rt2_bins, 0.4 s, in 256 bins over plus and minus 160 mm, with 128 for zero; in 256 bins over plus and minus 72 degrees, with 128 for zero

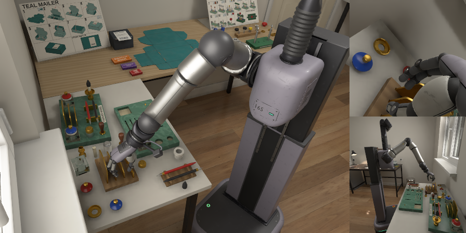R 525 -249 93, -1 -1 -100, 91 -41 -1, 30, tips 13 18 104, 20 62 106, 5 60 105, -8 34 55. Base. Camera 880 254 854, -58 -49 -65, -68 73 6

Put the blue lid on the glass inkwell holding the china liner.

0 169 150 111 129 128 101 167 128 126 128 128 128 128 128 129 129 128 128 128 128 128 128
